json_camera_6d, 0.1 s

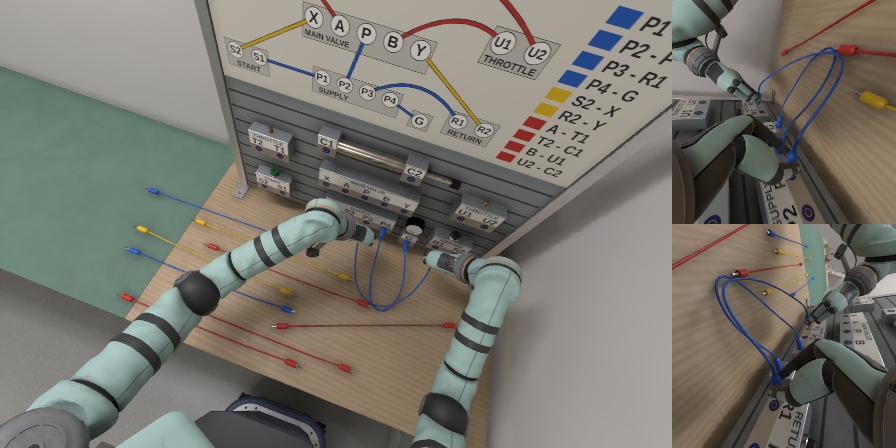R 246 90 791, 16 3 99, -92 -36 16, 2, tips 12 30 105, 13 51 106, 6 38 54. L 62 26 807, 2 -6 100, -95 -32 0, 3, tips 13 -28 104, 13 -50 106, 6 -38 54. Base. Camera 809, 11 -49 -86
{"right": {"position": [0.246, 0.090, 0.791], "rotation": [-0.363, 0.931, 0.027, -0.919, -0.363, 0.157], "gripper": 0.002, "thumb": [0.012, 0.030, 0.105], "index": [0.013, 0.051, 0.106], "middle": [0.006, 0.038, 0.054]}, "left": {"position": [0.062, 0.026, 0.807], "rotation": [-0.315, 0.947, 0.063, -0.949, -0.315, -0.004], "gripper": 0.003, "thumb": [0.013, -0.028, 0.104], "index": [0.013, -0.050, 0.106], "middle": [0.006, -0.038, 0.054]}, "base": [0.000, 0.000, 0.000]}

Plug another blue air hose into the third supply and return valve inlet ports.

{"right": {"position": [0.249, 0.099, 0.811], "rotation": [-0.306, 0.949, 0.077, -0.942, -0.314, 0.118], "gripper": 0.000, "thumb": [0.013, 0.037, 0.102], "index": [0.014, 0.044, 0.104], "middle": [0.006, 0.038, 0.054]}, "left": {"position": [0.066, 0.032, 0.826], "rotation": [-0.360, 0.929, 0.090, -0.931, -0.364, 0.027], "gripper": 0.000, "thumb": [0.013, -0.038, 0.101], "index": [0.015, -0.040, 0.102], "middle": [0.006, -0.038, 0.054]}, "base": [0.000, 0.000, 0.000]}
